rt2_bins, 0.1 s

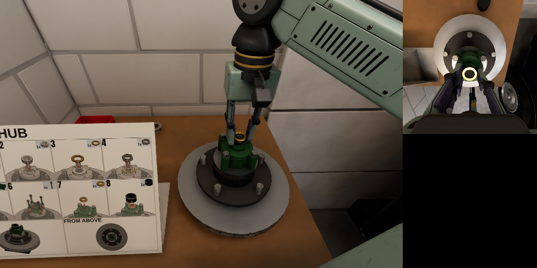R 564 -59 226, 0 0 -100, 10 -100 0, 30. Base. Camera 241 5 489, 76 5 -65, 7 -100 0

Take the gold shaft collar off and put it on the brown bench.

0 138 121 131 128 128 132 219 128 128 128
